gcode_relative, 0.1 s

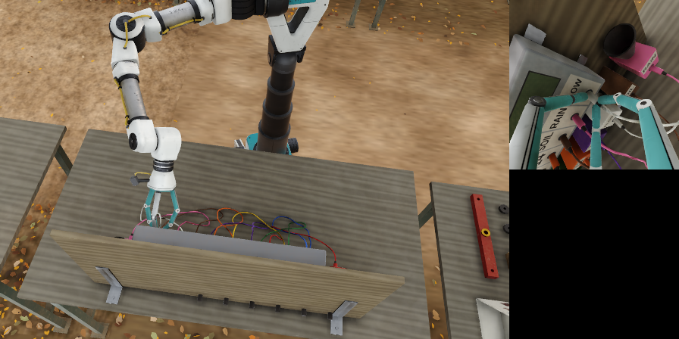R 651 -589 244, 65 -25 -72, -68 24 -70, 15, tips 0 -19 200, 9 9 198, -6 8 198. Base. Camera 1186 -474 1426, -50 16 -85, 23 97 5

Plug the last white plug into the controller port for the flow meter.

G91 G1 X-3.9 Y0.8 Z-2.4 A0.0 B0.0 C0.0 S14.2
